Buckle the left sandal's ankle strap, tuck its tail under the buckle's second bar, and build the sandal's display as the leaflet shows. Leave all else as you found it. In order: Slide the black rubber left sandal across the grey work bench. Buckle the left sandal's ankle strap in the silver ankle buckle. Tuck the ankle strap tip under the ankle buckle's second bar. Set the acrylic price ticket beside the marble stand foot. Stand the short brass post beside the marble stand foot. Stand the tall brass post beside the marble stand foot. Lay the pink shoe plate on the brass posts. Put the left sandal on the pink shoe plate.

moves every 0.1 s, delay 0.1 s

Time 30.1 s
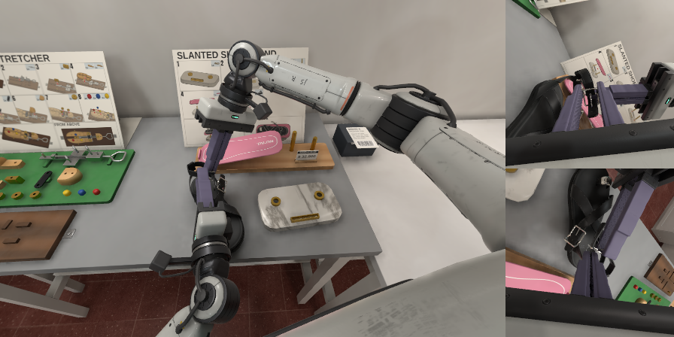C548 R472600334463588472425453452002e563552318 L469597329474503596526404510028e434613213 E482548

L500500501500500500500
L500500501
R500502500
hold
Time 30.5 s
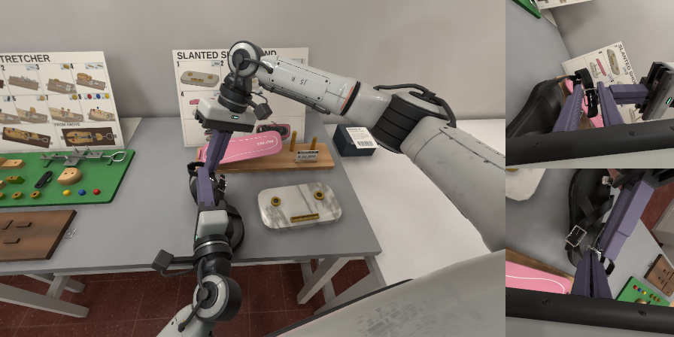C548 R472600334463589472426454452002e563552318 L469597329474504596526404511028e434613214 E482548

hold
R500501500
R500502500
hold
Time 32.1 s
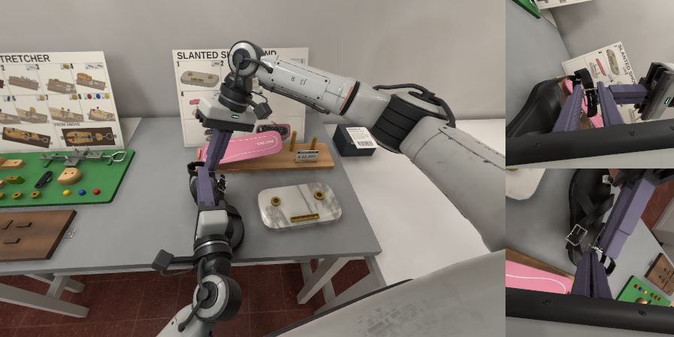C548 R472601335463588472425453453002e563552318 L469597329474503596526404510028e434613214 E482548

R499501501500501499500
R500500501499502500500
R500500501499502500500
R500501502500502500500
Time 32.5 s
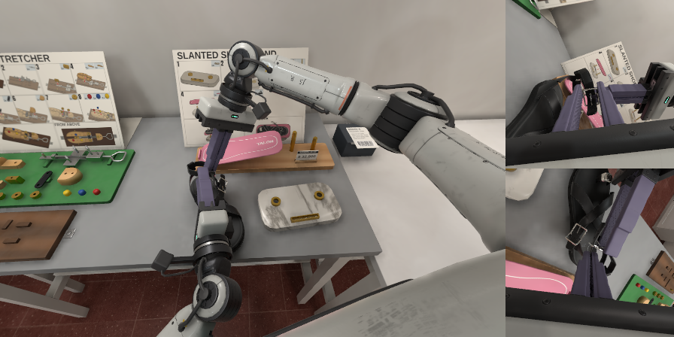C548 R472601335463588472424453455002e562552318 L469597329474503596526404510028e434613214 E482548

hold
hold
R500500500
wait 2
Le494499506
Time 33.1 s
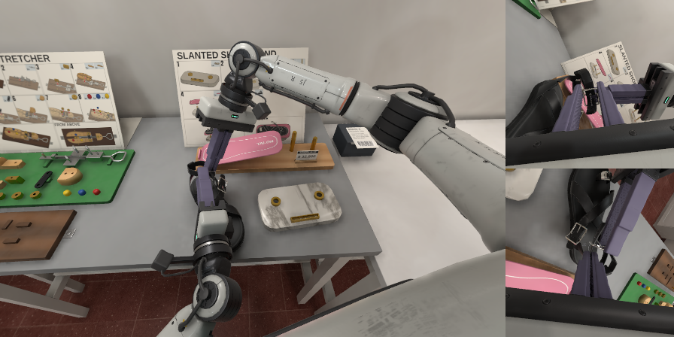C548 R472601336462589473423454456002e563552318 L469597329473503596526404510028e434613214 E482548

Le488496513
L500499500e486495515
R499500498499503500500 L499499498500501500500e486496508
R499499495499506500500 L498499495500503500500
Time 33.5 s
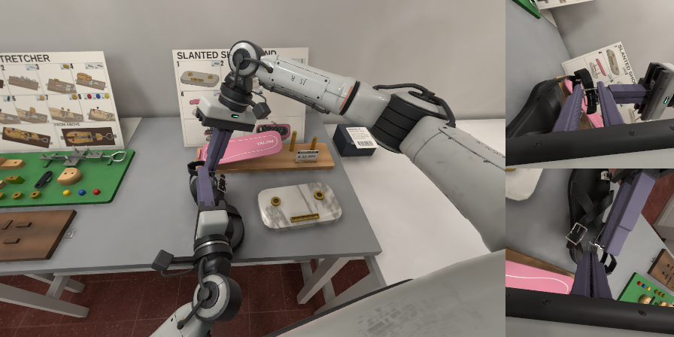C548 R472601336462589473423454456002e563552318 L469597329473503596526404510028e430612218 E482548

R499499494499507500500 L498499494501505500500
R499500494499508499500 L498499493501505500500
R499500497499508496500 L497499494500502497500
R499499499498507492500 L496498496498498493500
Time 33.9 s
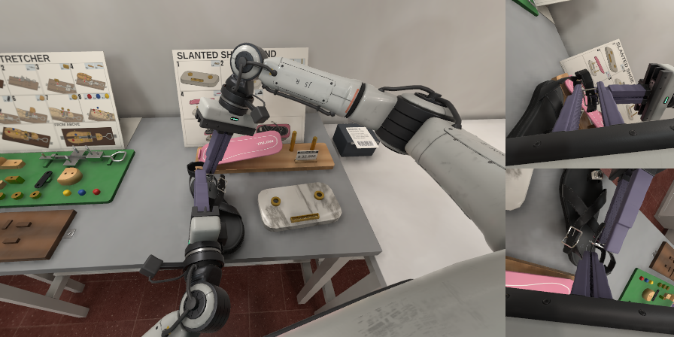C548 R471600334460588476418454465002e566552318 L468597327479503598526404508028e423611216 E482548

R499499500496506488500 L495498498498495490500
R498499501496505485500 L495499499497493487500
R498498501496505484500 L495499499497492486500e517503506
R499498501497506484500 L496499498497492486500e512500512
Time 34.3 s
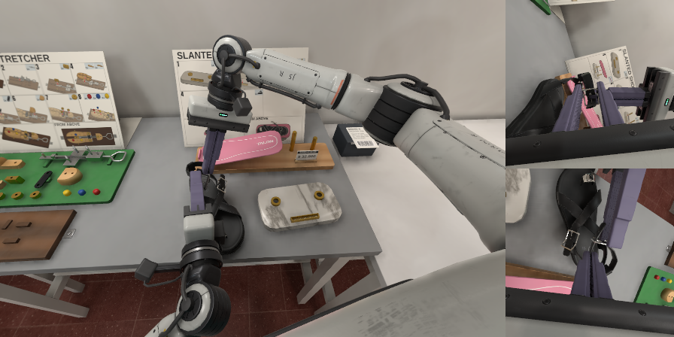C548 R471600334473593475409467476002e556547319 L466596325474510596510401513028e428612215 E482548

R499498502497506485500 L496499498497492486500e513500512
R499498502496506485518 L496499498497492487500e514500511
R500498501498504489500 L497500499497494491500e509500509
R500499500500502496500 L499500500499498496500
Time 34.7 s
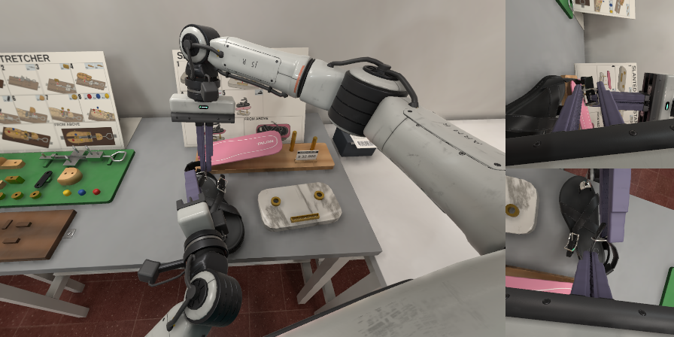C548 R470599334494595470402490486002e539541317 L464596324466520592487402517028e433612220 E482548

hold
R500500500500500500500
hold
hold
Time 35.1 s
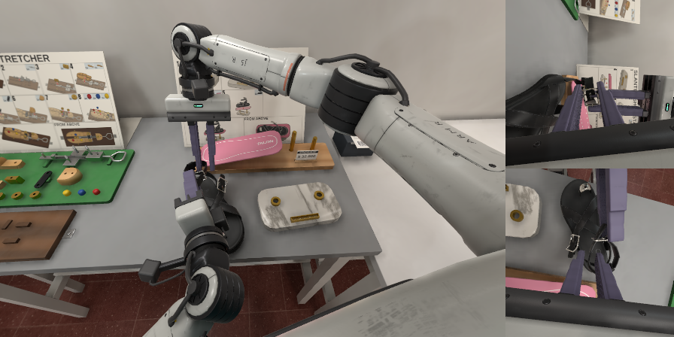C548 R470598334497595470401493488020e537540316 L464595324465522591484403517028e434612221 E482548

R499493502
R498485503500500500510
R498484502498506500500
R499489500495515499513
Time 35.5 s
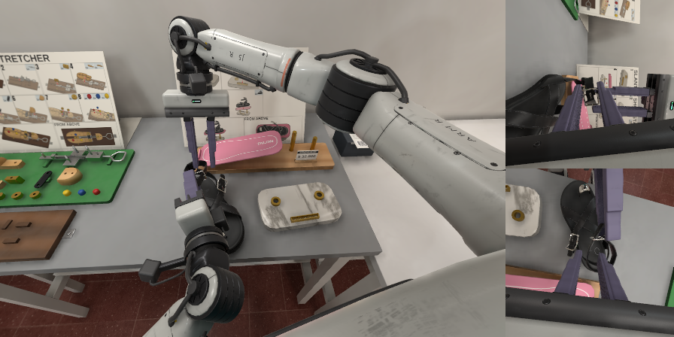C548 R470595335498595470401494487030e535538316 L464595324465522591484403517028e434612221 E482548

R500494499493521499500
R501498497492523499512
R501500497491524499500
R501500497491525499513
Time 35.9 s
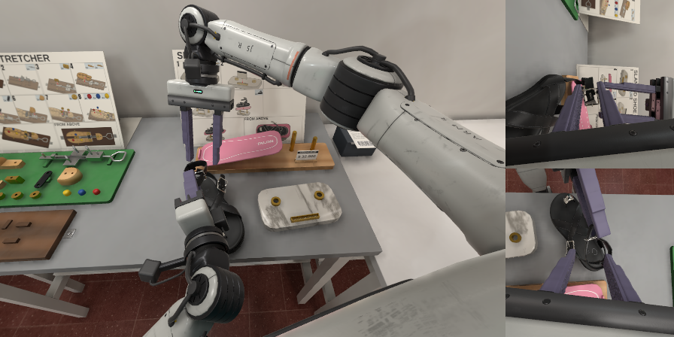C548 R470592334489592463401495517055e538539317 L464595324465522591484403517028e434612221 E482548

R501499497491525498500
R501499498491525498513
R500499498491525499500
R501500498491525499512
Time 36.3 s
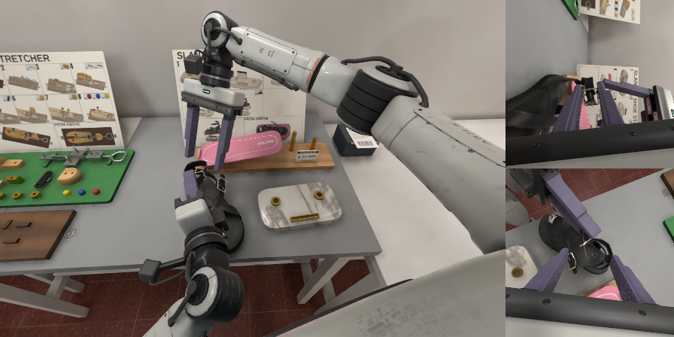C548 R470591333476587458415503553081e547543319 L464595324465522591484403517028e434612221 E482548

R501499499491525499500
R500499499491525499512
R500500499491524499500
R501500499491524499503
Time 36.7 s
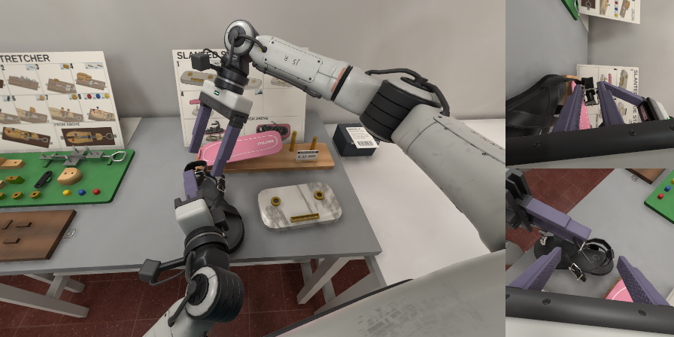C548 R470591333461582459442513580105e558547319 L464595324465522591484403517028e434612221 E482548

R498504498493518500500
R493511496495510502500
R489515494497505503500
R489515494498502503500
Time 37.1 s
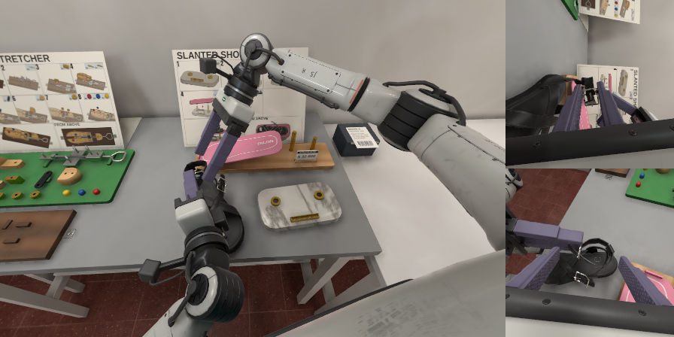C548 R469593332450578462465522591108e566551318 L464595324465522591484403517028e434612221 E482548

R493510495
R497504498500500501500
hold
hold
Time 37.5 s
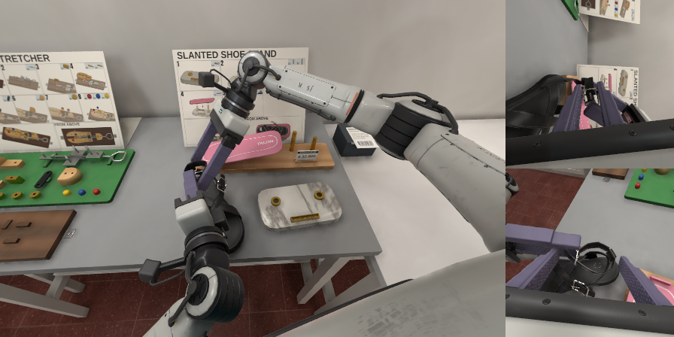C548 R466598330447576462466523591108e566555318 L464595324465522591484403517028e434612221 E482548

R498502503
R496503507501501501500
R496503508
R497502508501502500500
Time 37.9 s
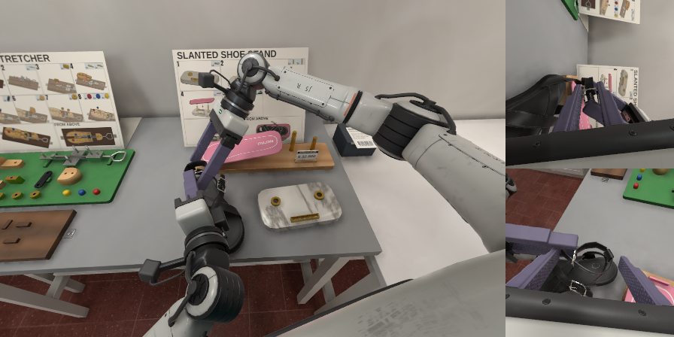C548 R465598331446576462467522592108e565555318 L464595324465522591484403517028e434612221 E482548

R498502509
R499502509500502499500
R499502508
R499501508501501500500
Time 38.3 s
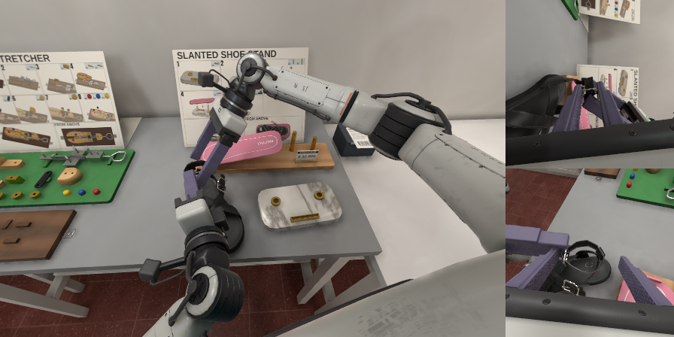C548 R464599334446576464469522593109e563555318 L464595324465522591484403517028e434612221 E482548

R500501508501502500500
R500501508
hold
R500500505501501500500
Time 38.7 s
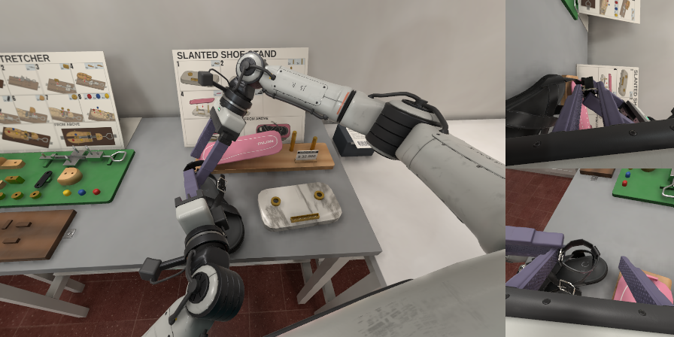C548 R463600336445576464471522593110e562555318 L464596325465522591484403517028e434612221 E482548

R499500503502502500500 L500500497
R498500501502503500500
R497500500
R497500499
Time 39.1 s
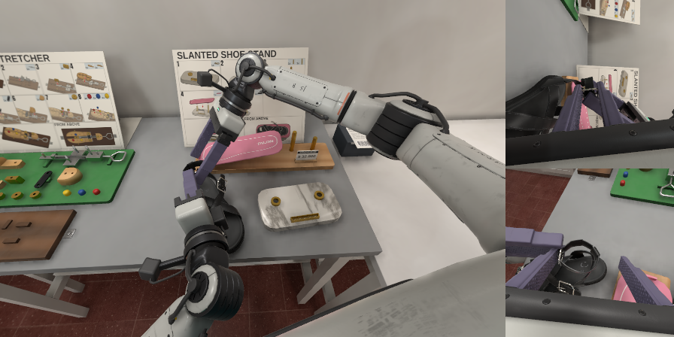C548 R463600336445576466473521594109e563555318 L463596325464522591484403517028e434612221 E482548

R500499498
R505498496
R508498498
R509498501
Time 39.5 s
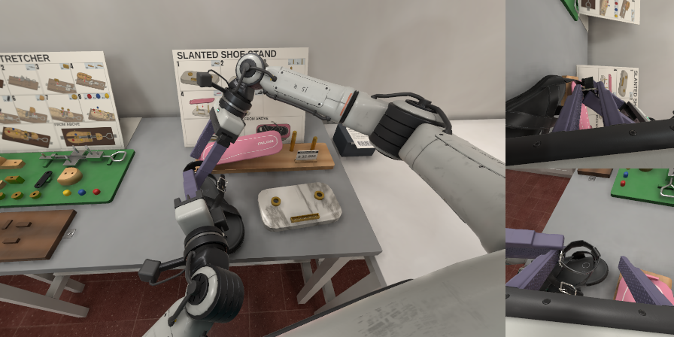C548 R463600335445577467473521594108e564555318 L464596324465522591484403517028e434612221 E482548

R506500504
R502501506
R499501505
R499501504500500499500
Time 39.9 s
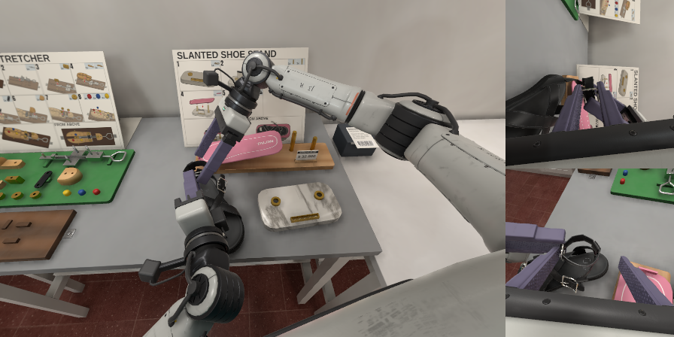C548 R466599336444576467473521594109e566555318 L464596324465522591484403517028e434612221 E482548

R498501503
R497501502
R496500501
R495500500
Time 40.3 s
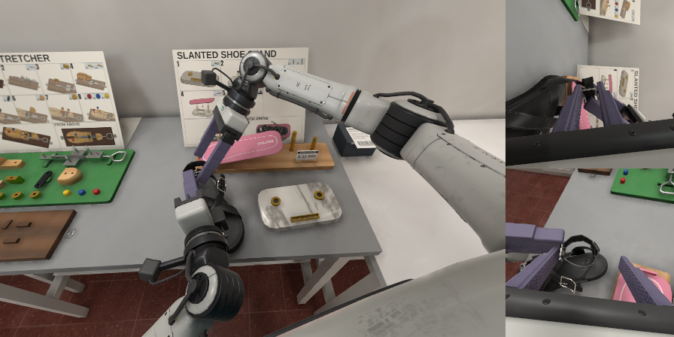C548 R465600337445577466473522594109e564555318 L464596325464522591484403517028e434612221 E482548

R495500500
R496500500
R499500498
R502499495
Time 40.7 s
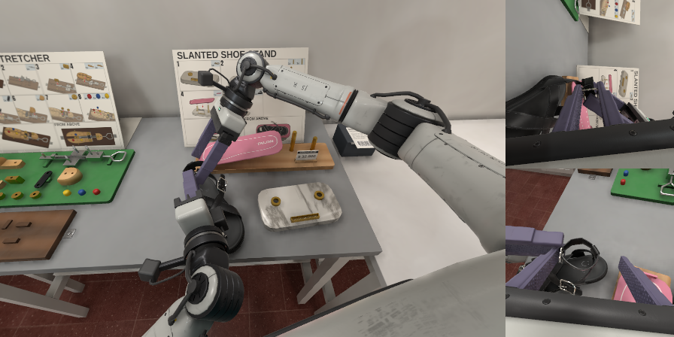C548 R464600336445577466473522594109e563555318 L464596324464522591484403517028e434612221 E482548

R507497496
R510495498
R510495500
R508495501
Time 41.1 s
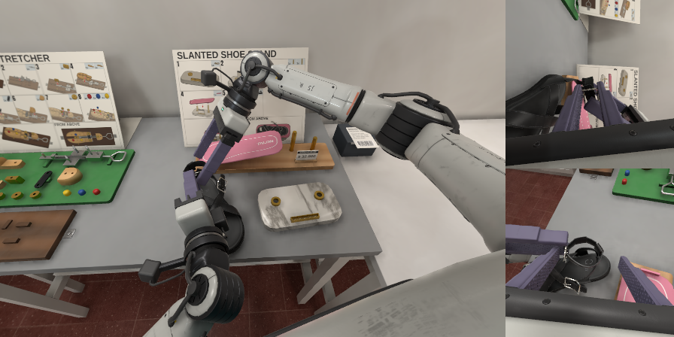C548 R466598335445577467473521594108e567554318 L464595324465522591484403517028e434612221 E482548

R505497501
hold
R500500500
hold
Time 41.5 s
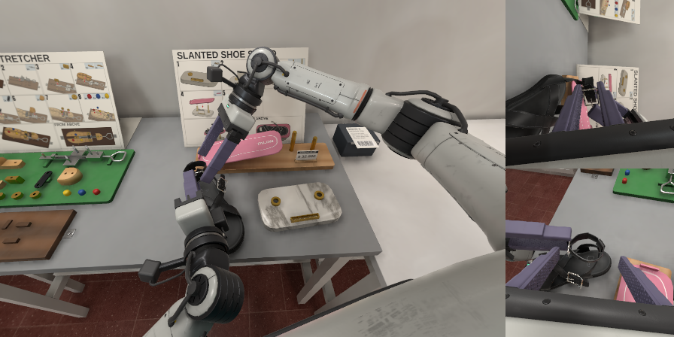C548 R469597335445577467473521594108e569554317 L464595324465522591484403517028e434612221 E482548

L500500500499500500517
hold
hold
hold
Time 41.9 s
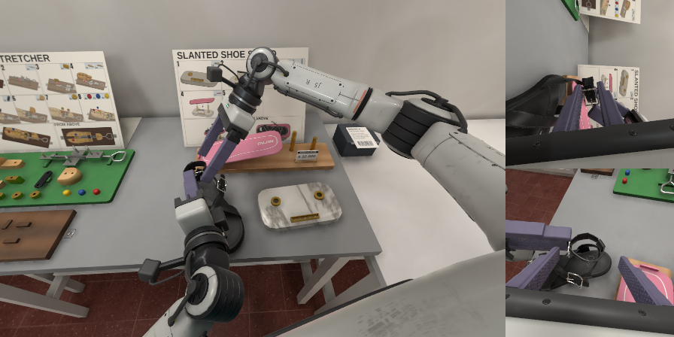C548 R469597335445577467473521594108e569554317 L464596324465523591484403518033e434612221 E482548

hold
Le494497506
Le488495513
Le486494515
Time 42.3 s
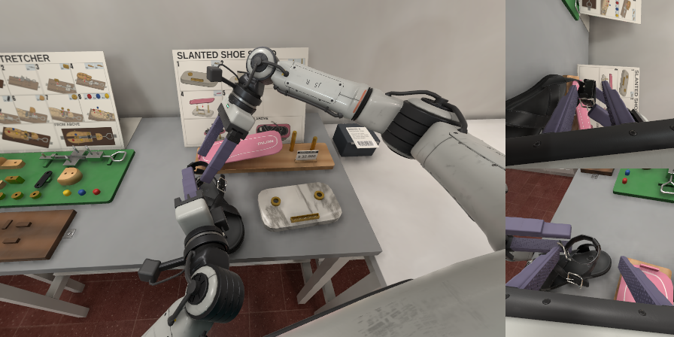C548 R469597335445577467473521594108e569554318 L464595324465523591484403518045e433612222 E482548

R504494502500499498500 L501498493e491496508
R509486505501499496500 L503496484e497500497
R512480507501501494500 L496491478e494501490
R516479507500504493500 L483486476e483498490
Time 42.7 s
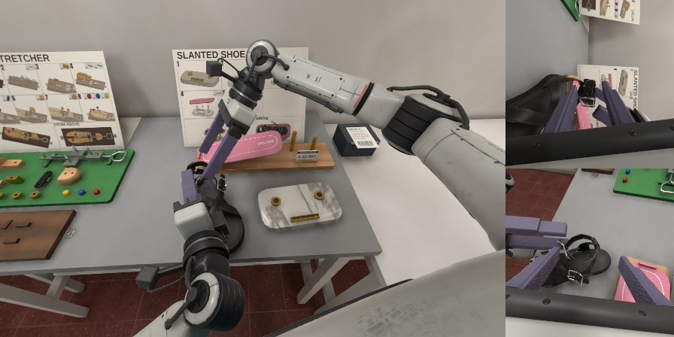C548 R470594336448579467473521594108e568551318 L465595321465523591484403518045e429610225 E482548

R524486509498512490500 L476489484497501503500e476494497
R533498511496520486489 L474495496491502507500e476492504
R538505512496524484500 L476502509485505512500e480489513
R539506512497525485480 L478509519480508516500
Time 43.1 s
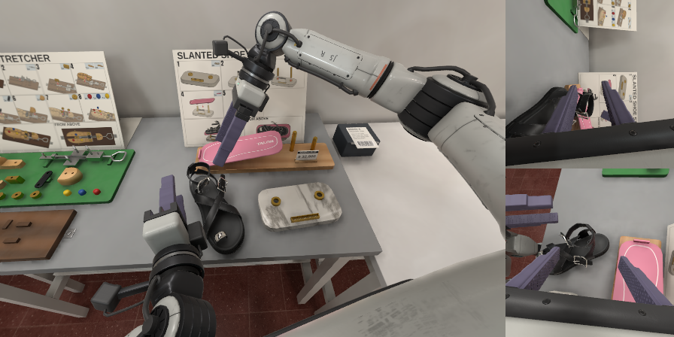C548 R481589340455585473494527596108e573545318 L456591314466527590489404525045e420608223 E482548

R539506512497526486500 L477509521478510518500
R540506513498527486500e522488494 L476506519477511517500
R540506512499528487500e521487494 L474502514478513516500
R540505512500528488500 L472498509478515516500
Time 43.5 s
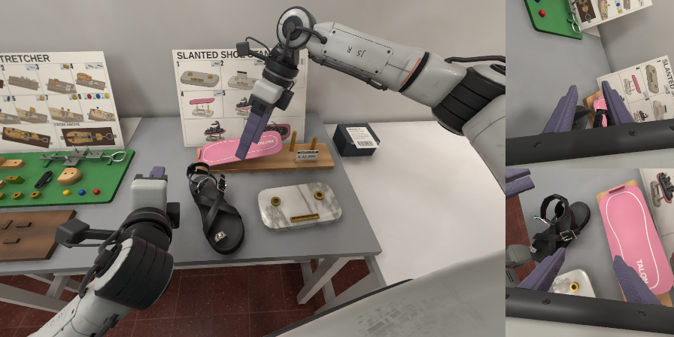C548 R499591346467593486539527588088e584540316 L445594322469547583518418554045e411601233 E482548

R540505512501528489500 L471495504478516515500
R539505512501528490500 L471492498478517514500
R539505513502528491500 L471491492479518513500
R540505513504529492500 L472490486480519512500
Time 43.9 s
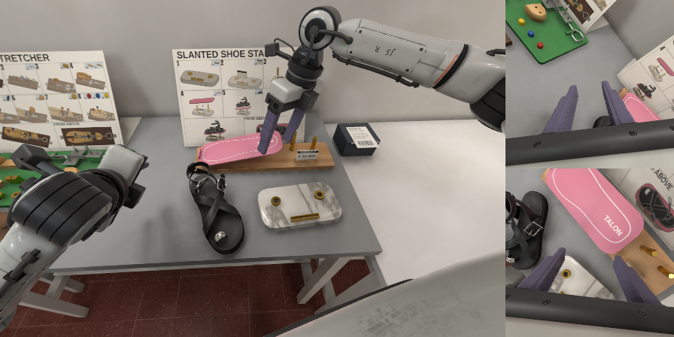C548 R516593352480598499576516562088e593536312 L432591324474566570550447569045e399588240 E482548

R540506512505529493500 L475490481480521511500e469464496
R539506512505528494500 L477489477480522510500e464454492
R534507510505524495500 L478489472481522509500e464449486
R526508508504519496500 L481490469481523507500e468450481
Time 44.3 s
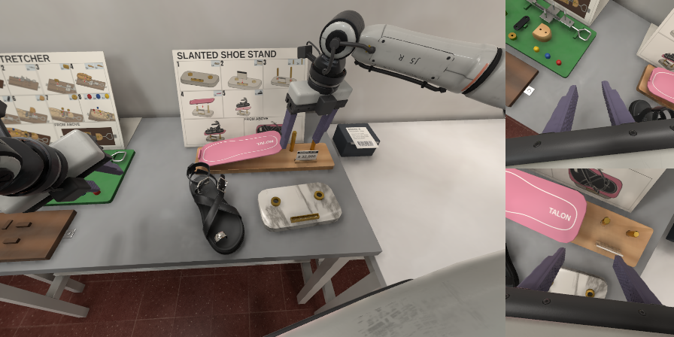C548 R534596357493599512597504524088e601536308 L420587316481582555578479559045e385572239 E482548

R516506505503512498500 L485491470483521505500e476457481
L489493475486517503500e484465484
L494496484491511502500e490479488
L498498494
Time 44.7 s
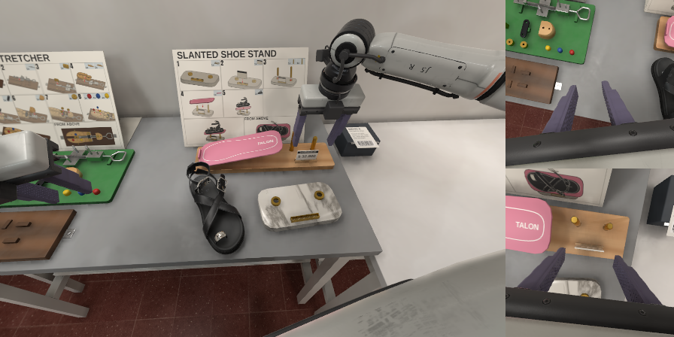C548 R542598360499598517600500505088e604536305 L413582304487592538594499535045e373553230 E482548

L500500499
R500500500
hold
R500507501
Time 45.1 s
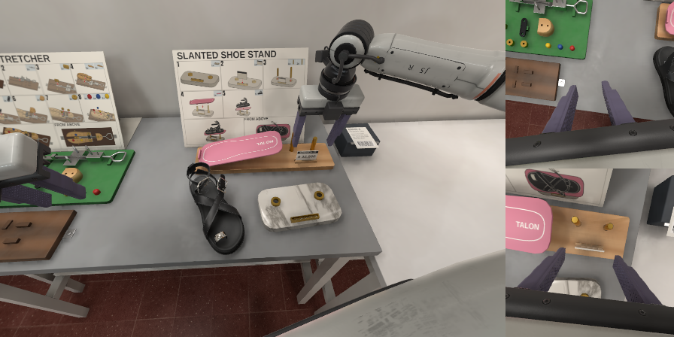C548 R542599360499599517600500505088e604536305 L413582302488593536595500532045e373551229 E482548

R500516503
R499524505
R499527506
R500525504
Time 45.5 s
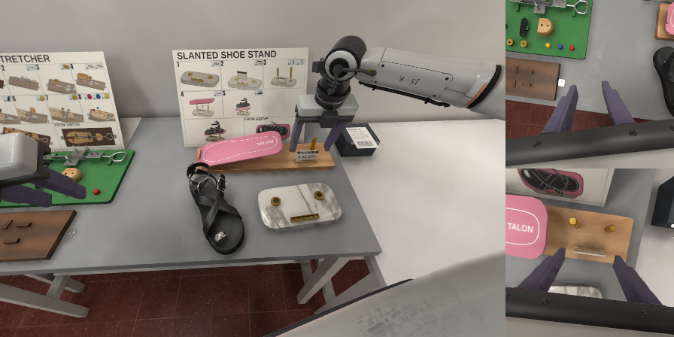C548 R541607361499599517600500505088e604538306 L413582302488593536595500532045e373551229 E482548

R501518503
R500510502
hold
hold
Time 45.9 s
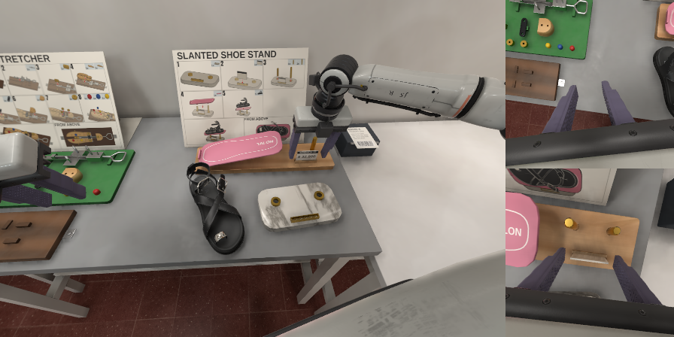C548 R542614362499599517600500505088e603542306 L413582302488593536595500532045e373551229 E482548

R500500500500500500467
hold
hold
hold
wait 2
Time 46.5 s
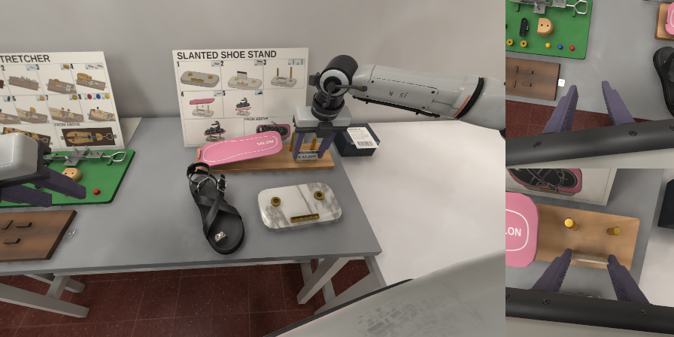C548 R542614362499599517600500505063e603542306 L413582302488593536595500532045e373551229 E482548

hold
hold
R500490500
R499481498
R497481486500499500500
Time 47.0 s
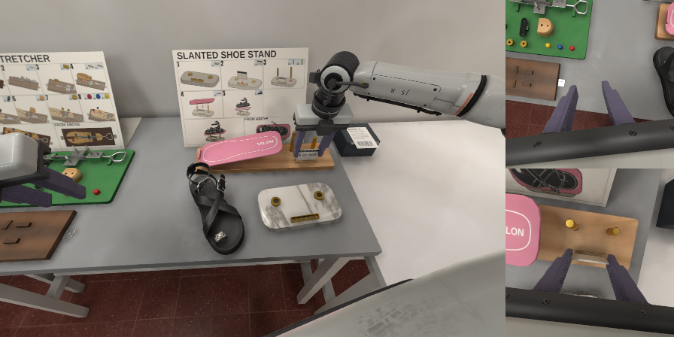C548 R542611362499599517600500505063e603541306 L413582302488593536595500532045e373551229 E482548

R495485472500498500500
R494491461500497500500
R492497454499497499500
R491500452499497500500
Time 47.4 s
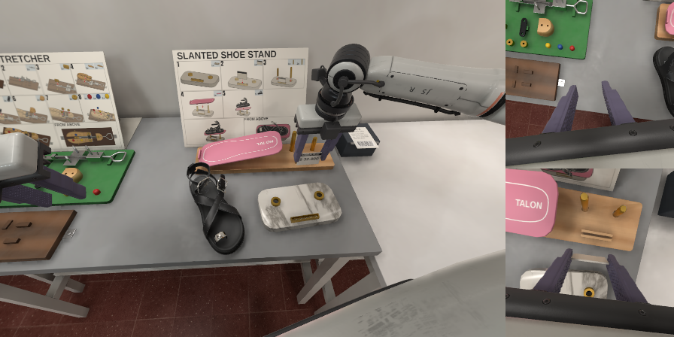C548 R539605349498598518600500509063e607539304 L413582302488593536595500532045e373551229 E482548

R491501451499497500500
R491501451499497500500e505497496
R491500452499497500500
R491499454498497500500
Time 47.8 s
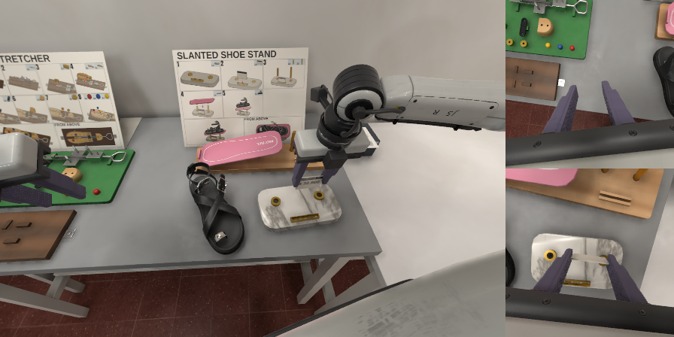C548 R535605327498598518599500513063e610538301 L413582302488593536595500532045e373551229 E482548

R493501459498498500500
R495507472499498500500
R497512485
R498509494
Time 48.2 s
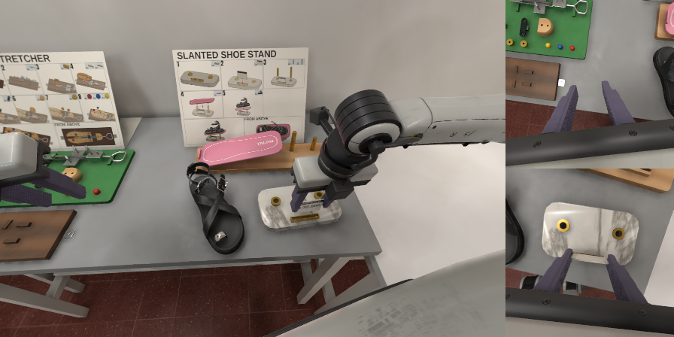C548 R533606312497598517599500516063e610539301 L413582302488593536595500532045e373551229 E482548

R499503499
hold
hold
R500501500
R500503500
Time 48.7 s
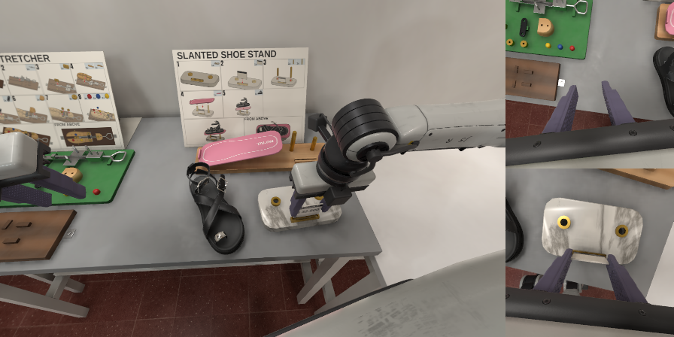C548 R532608311497599517599500516063e610540301 L413582302488593536595500532045e373551229 E482548

R500505500
R500505500
R500504500
R500504500
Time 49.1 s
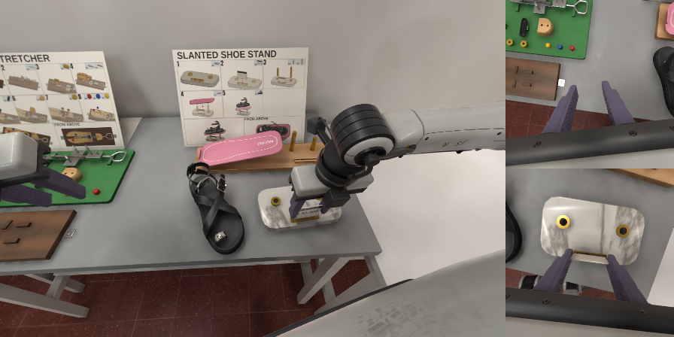C548 R532610311497599517599500516063e610541301 L413582302488593536595500532045e373551229 E482548

R500505500
R500505500
R500503500
hold
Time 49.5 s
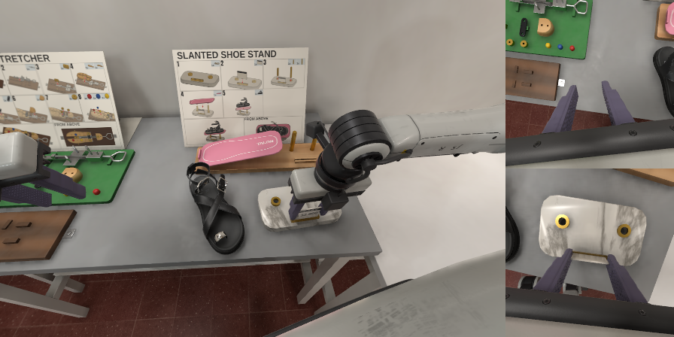C548 R532612311497599517599500516063e610542301 L413582302488593536595500532045e373551229 E482548

R500501500
hold
hold
R500499500500500500521
hold
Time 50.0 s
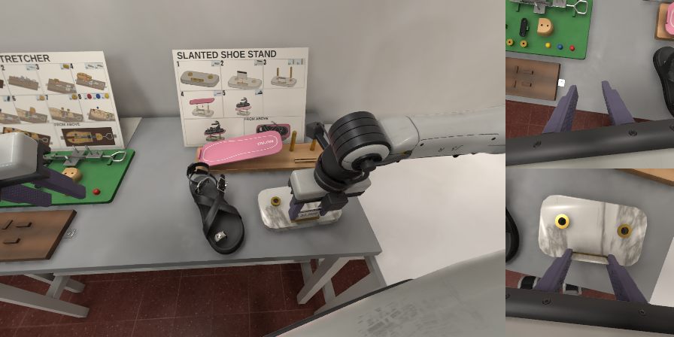C548 R532612311497599517599500516063e610542301 L413582302488593536595500532045e373551229 E482548

hold
hold
hold
hold
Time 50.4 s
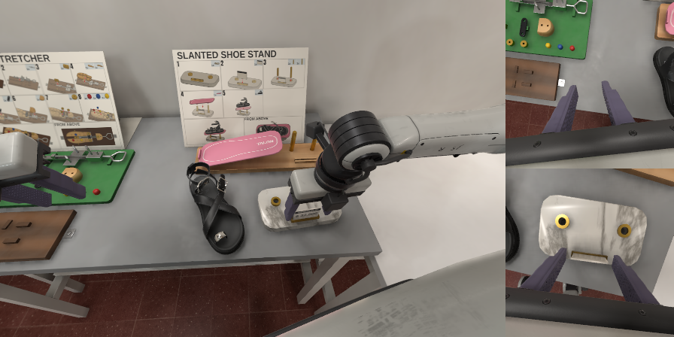C548 R532612311497599517599500517084e610542301 L413582302488593536595500532045e373551229 E482548

R500495500
R500485500
R502478508
R506476522502501500500
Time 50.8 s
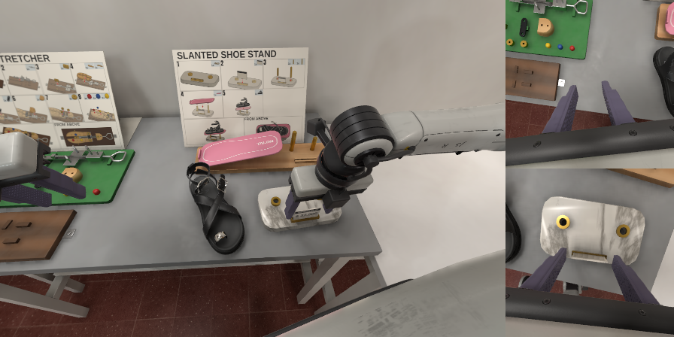C548 R532609311497599517599500516084e610541301 L413582302488593536595500532045e373551229 E482548

R511482536503502500460
R515490547504503500460e507493494
R516496553504503500460
R516498555505503500460
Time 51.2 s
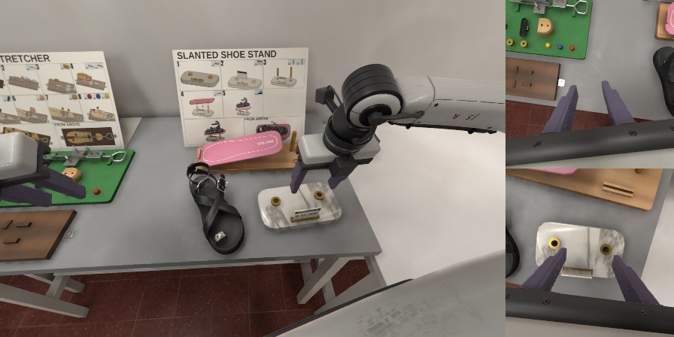C548 R537601326497598521599500514081e613537299 L413582302488593536595500532045e373551229 E482548

R516498555506503500475
R516497555506503501500
R516497553505503501500
R515498551505503500500
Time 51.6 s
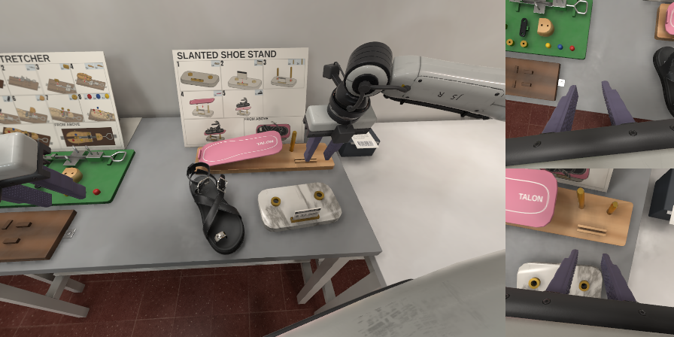C548 R544600351498596527600500509034e613538299 L413582302488593536595500532045e373551229 E482548

R512498544505502500500
R509498533504502500500
R505499520
R502500508
